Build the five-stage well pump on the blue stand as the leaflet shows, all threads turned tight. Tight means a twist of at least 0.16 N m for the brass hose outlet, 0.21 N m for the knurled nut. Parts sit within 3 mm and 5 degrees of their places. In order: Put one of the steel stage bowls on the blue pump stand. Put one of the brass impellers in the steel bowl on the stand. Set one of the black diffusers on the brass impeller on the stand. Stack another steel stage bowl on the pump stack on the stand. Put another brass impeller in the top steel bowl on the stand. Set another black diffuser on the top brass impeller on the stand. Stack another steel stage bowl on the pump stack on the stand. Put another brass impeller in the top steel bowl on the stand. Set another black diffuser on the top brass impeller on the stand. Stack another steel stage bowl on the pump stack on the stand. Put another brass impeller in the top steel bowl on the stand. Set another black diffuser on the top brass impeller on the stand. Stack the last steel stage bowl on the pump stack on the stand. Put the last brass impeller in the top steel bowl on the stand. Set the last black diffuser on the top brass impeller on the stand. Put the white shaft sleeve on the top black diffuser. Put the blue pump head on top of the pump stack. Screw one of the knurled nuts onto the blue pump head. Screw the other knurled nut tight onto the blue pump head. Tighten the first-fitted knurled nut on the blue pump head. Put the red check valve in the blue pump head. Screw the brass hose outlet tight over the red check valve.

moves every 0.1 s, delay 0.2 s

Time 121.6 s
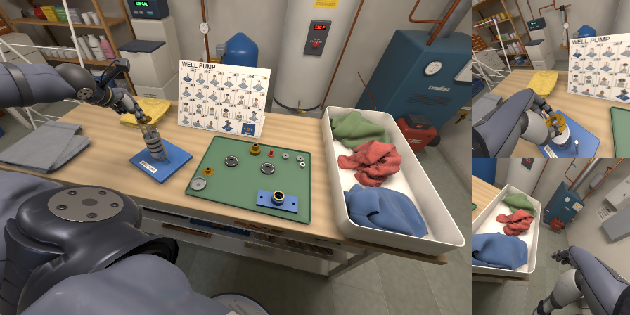C547 R632577275500600500559500580096t515488623i521606624m504606625r487607622l472604602e613510176 L420589381534593516543500410007t516469624i516439625m507455563r490458556l478459551e380521281 E536547

L499508500500495500500
L499509499500496500500
L500511499
L500514500
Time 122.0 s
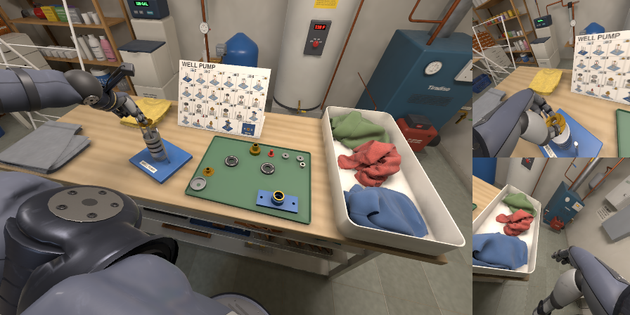C547 R632577275500600500559500580096t515488623i521606624m504606625r487607622l472604602e613510176 L420592381532593518549500413007t516469624i516439625m507455563r490458556l478459551e380522283 E536547

L500516500
L500521500
L500524499
L500522499
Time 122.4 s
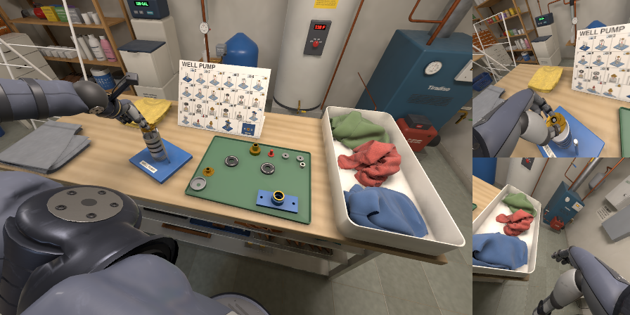C547 R632577275500600500559500580096t515488623i521606624m504606625r487607622l472604602e613510176 L420598381532593519550500414007t516469624i516439625m507455563r490458556l478459551e380524285 E536547

L500517499
L500511499
L500507499
hold
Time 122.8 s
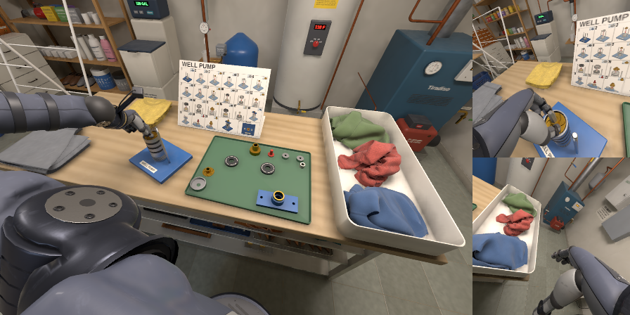C547 R632577275500600500559500580096t515488623i521606624m504606625r487607622l472604602e613510176 L420607381532593519550500414007t516468624i516439625m507455563r490458556l478459551e379528288 E536547

L500501500
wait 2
Lt501492498i501508498m500500499r500499500
L500499500t500497499i500503499m500500499
L500498499t500501500i500499500m500500501r500501500
L500495500t500502500i500498500m500500501r500501500
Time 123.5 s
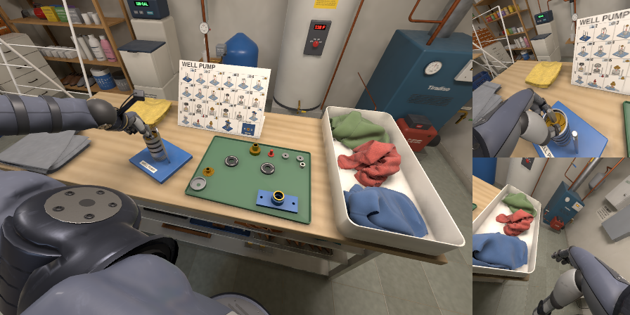C547 R632577275500600500559500580096t515488623i521606624m504606625r487607622l472604602e613510176 L420608381532593519550500414007t517469624i516439625m507455563r490458556l478459551e379529289 E536547

L500486500t500503500i500497500
L500476500t500504500i500496500
L500467499t500512500i500488500m500500503r500500503l500501501
L502461499t499519500i499481500m500502507r500501504l501502505
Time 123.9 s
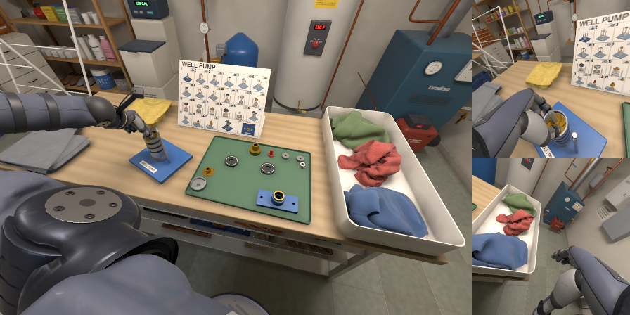C547 R632577275500600500559500580096t515488623i521606624m504606625r487607622l472604602e613510176 L420606381532593519550500414010t516471624i516436625m507455564r490458556l478459551e379527288 E536547

L510461500500503500500t499519500i499481500m500502508r500501507l500501504e502491491
L520468500500506500500m500500506
L534485501500511500500m499500504r500501504l500500502
L545502501500514500500
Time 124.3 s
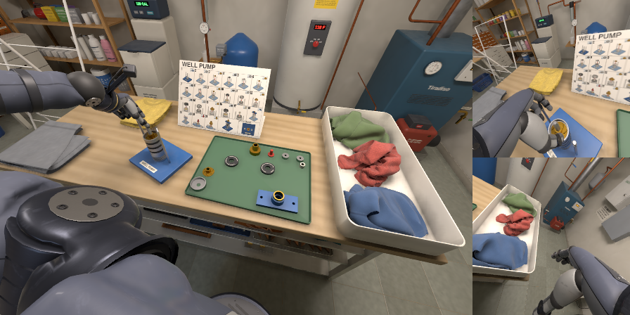C547 R632577275500600500559500580096t515488623i521606624m504606625r487607622l472604602e613510176 L421592381532593519550500413032t516486624i515420626m507456569r491459560l479461554e380522283 E536547

L550513500500515500500m500500501r499500502
L549517500500515500500l500500502
L547522500500515499500r500500501
L544527500500514499500
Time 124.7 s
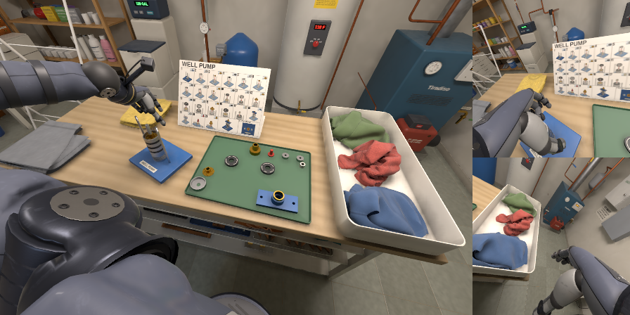C547 R632577275500600500559500580096t515488623i521606624m504606625r487607622l472604602e613510176 L439588381535593512532500405045t515494624i515412625m506457574r490460565l478461557e381525290 E536547

L540533500501512499500l501500501
L536537500501511500500
L535538500500511500500
L535538500500511500500
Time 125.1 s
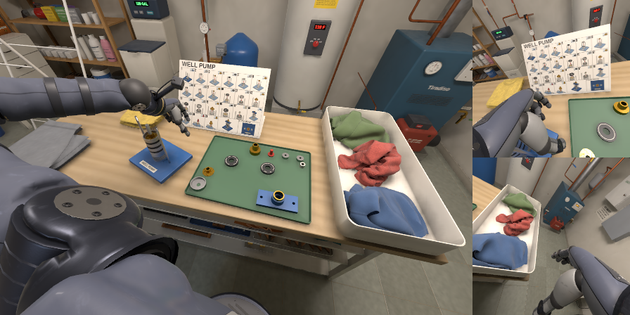C547 R632576275500600500559500580096t515488623i521606624m504606625r487607622l472604602e613510176 L458600380537593505512500401045t515494624i515412625m506456574r490460566l478461559e383534303 E536547

L534538499500510500500
L532535499500510500500
L528531499500509500500
L524526500501507500500
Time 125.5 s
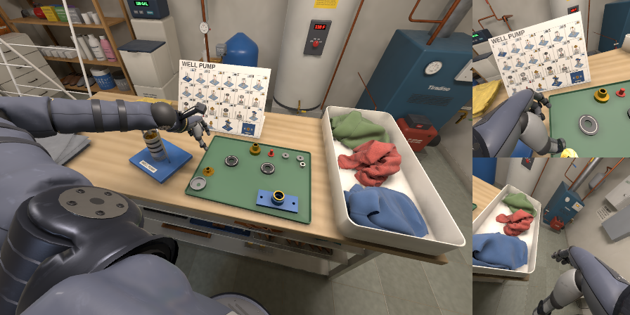C547 R632577275500600500559500580096t515488623i521606624m504606625r487607622l472604602e613510176 L473616380537593499496500400045t515494624i515412625m506456574r490460566l479461559e389547315 E536547

L518520500501505500500
L513514500500504500500
L507507500
L502502500
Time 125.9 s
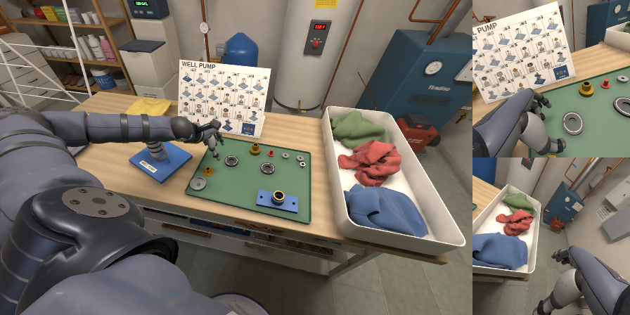C547 R632577275500600500559500580096t515488623i521606624m504606625r487607622l472604602e613510176 L484628379536593495485500401045t515494624i515412625m506456574r490460566l479461559e394558322 E536547

hold
hold
hold
L509507498500500499500
L517514497
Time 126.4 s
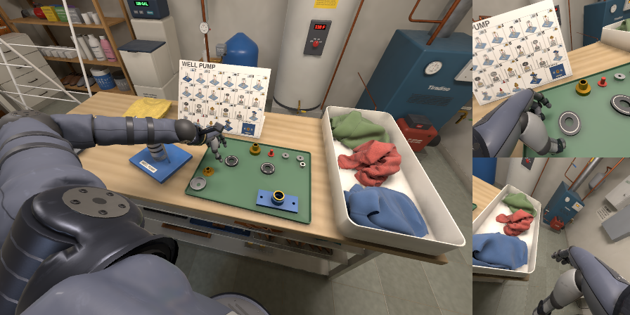C547 R632577275500600500559500580096t515488623i521606624m504606625r487607622l472604602e613510176 L486630379536593494483500401045t515494624i515412625m506456574r490460566l479461559e396560323 E536547

L519517497
L515516497500501500500
L509515498
L504513499
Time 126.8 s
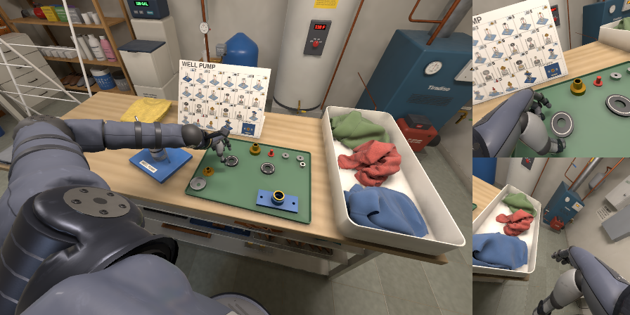C547 R632577275500600500559500580096t515488623i521606624m504606625r487607622l472604602e613510176 L491635378537593494483500401045t515494624i515412625m506456574r490460566l479461559e399565325 E536547

L501507499
hold
L500500500
hold
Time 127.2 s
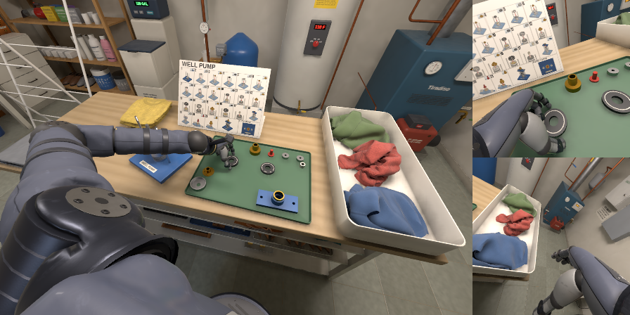C547 R632577275500600500559500580096t515488623i521606624m504606625r487607622l472604602e613510176 L494640378537593493482500402045t515494624i515412625m506456574r490460566l479461559e401569327 E536547

Lt499495500i500503500
Li500504500
Lt500495500i500504500
Lt500496500i500505500
Lt500496500i500505500
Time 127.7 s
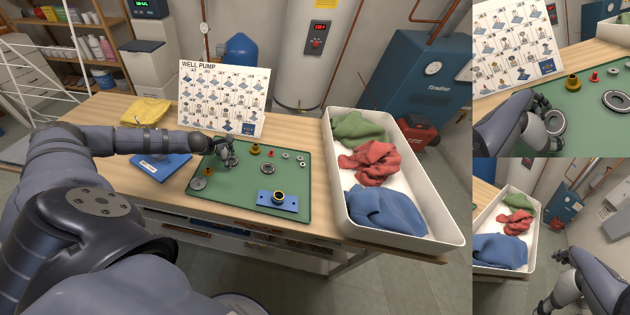C547 R632577275500600500559500580096t515488623i521606624m504606625r487607622l472604602e613510176 L494640378537593493482500402039t515490624i515415625m506456574r490460566l479461559e401569327 E536547

Lt500496500i500505500
Lt500498500i500502500
Lt501493500i501507500m500500498r500500498l500500499
Lt501487499i501513499m500500497r500500497l500500497
Lt501486498i501514498m500500497r500500497
L500498500t501484498i501515498m500500497r500500497l501500497
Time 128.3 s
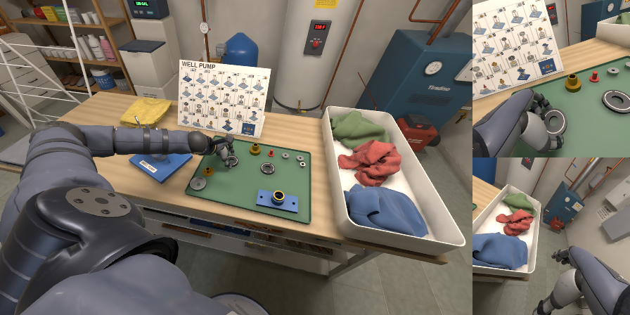C547 R632577275500600500559500580096t515488623i521606624m504606625r487607622l472604602e613510176 L494640378537593493482500402035t515488624i515419626m506456574r490460566l479461559e401569327 E536547

L499488500i502515498m500500497r500500497
L498475500500499500500m500500497r500500497l501499498
L495464500500498500500m500500497r500500497l500500498
L489459500500497500500
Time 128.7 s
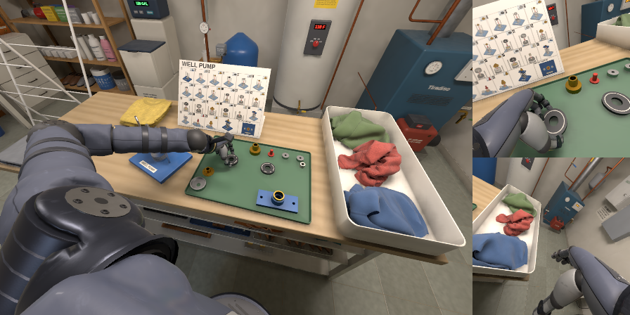C547 R632577275500600500559500580096t515488623i521606624m504606625r487607622l472604602e613510176 L493637378537593494482500402033t515487624i515420626m506456569r490460561l479460555e401568326 E536547

L478457500500495500500m500500497r500499497l500500498
L468458501500492500500
L462460501500491500500
L459461501499491500500m500499498r499499499l500499499
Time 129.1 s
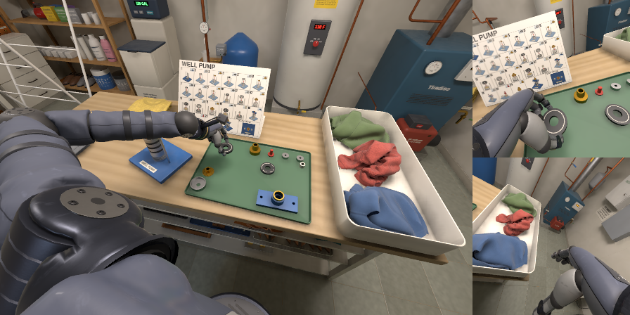C547 R632577275500600500559500580096t515488623i521606624m504606625r487607622l472604602e613510176 L486619378537593496489500401033t515487624i516420626m506456565r491460558l479460553e395559323 E536547

L458462501499490500500e481466469
L458462501500490500500
L457465501500490500500t502484498r500498499l500499499
L454468501500489500500
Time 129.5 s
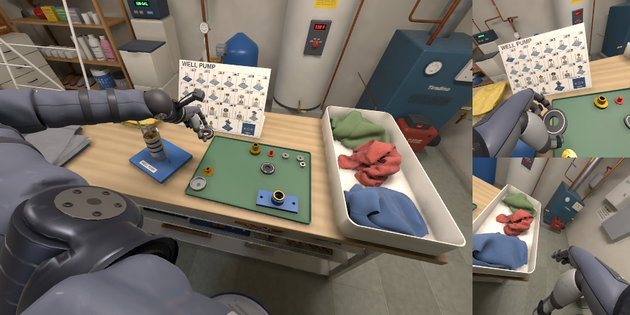C547 R632577275500600500559500580096t515488623i521606624m504606625r487607622l472604602e613510176 L469602379538593501504500400034t515487624i516420626m506455563r490459557l479459552e386543311 E536547

L451474501500488500500
L448481501499487500500
L446489501499487500500e495483469
L446494502500488500500e496488472
